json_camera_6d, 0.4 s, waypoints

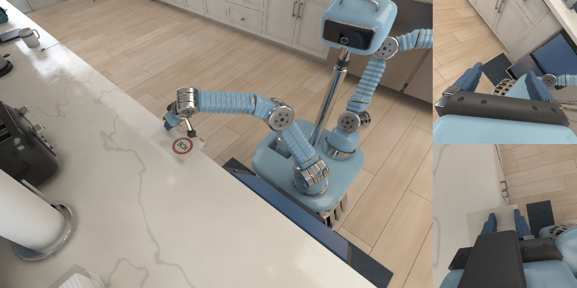R -176 -81 952, -39 24 89, 70 -55 45, 40. L 955 -172 870, -22 97 -2, -97 -22 -11, 94. Camera 1591, -8 -64 -76
{"right": {"position": [-0.176, -0.081, 0.952], "rotation": [-0.596, -0.802, -0.044, 0.705, -0.548, 0.451], "gripper": 0.040}, "left": {"position": [0.955, -0.172, 0.870], "rotation": [0.110, 0.005, -0.994, -0.969, -0.224, -0.108], "gripper": 0.094}}

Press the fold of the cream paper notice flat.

{"right": {"position": [-0.199, -0.059, 0.937], "rotation": [-0.607, -0.787, -0.114, 0.700, -0.597, 0.392], "gripper": 0.040}, "left": {"position": [0.955, -0.172, 0.870], "rotation": [0.110, 0.006, -0.994, -0.969, -0.223, -0.108], "gripper": 0.094}}
